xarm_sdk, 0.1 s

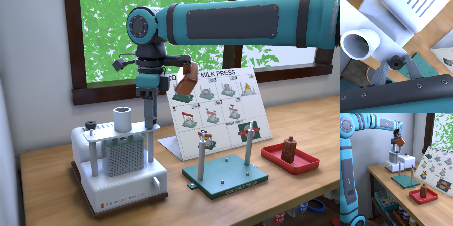R 543 272 1025, 0 0 -100, 81 -58 0, 43. Camera -53 550 1265, 83 -46 -32, -48 -88 2
arm.set_servo_cartesian([542.7, 272.5, 1025.1, 179.9, 0.1, 54.5])
arm.set_gripper_position(329)

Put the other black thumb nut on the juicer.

arm.set_servo_cartesian([547.6, 275.4, 1061.9, 179.9, 0.2, 58.0])
